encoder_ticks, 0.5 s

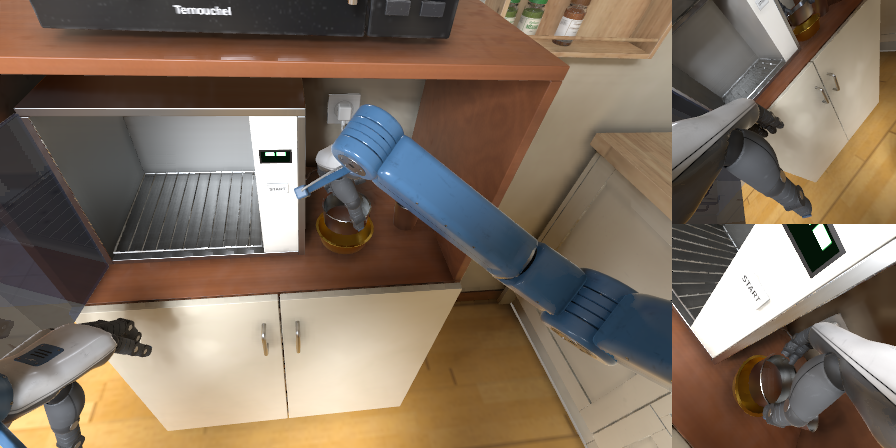R joints 44 11 -51 103 8 -98 30, 743 19 917, 8 -26 -96, 96 28 1, 94, tips 21 9 177, 34 125 178, 9 124 178, -15 61 79, -31 59 72. L joints -39 43 25 134 52 -61 -6, 424 439 815, 1 0 -100, -94 34 -1, 136, tips 21 16 175, 30 -149 177, 6 -149 178, -18 -150 173, -40 -147 146. Torso joints 400. Camera 166 146 1445, 70 -13 -71, -12 -99 6
2546,2171,1465,3214,2140,935,2391,94,21,9,177,34,125,178,9,124,178,-15,61,79,-31,59,72,1601,2536,2336,3578,2642,1356,1981,136,21,16,175,30,-149,177,6,-149,178,-18,-150,173,-40,-147,146,400

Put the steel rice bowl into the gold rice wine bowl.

2533,2176,1463,3201,2133,964,2392,79,22,22,177,33,116,178,9,118,178,-15,61,79,-31,59,72,1601,2536,2335,3577,2642,1356,1981,136,21,15,175,30,-148,177,6,-149,178,-18,-150,173,-40,-147,146,400
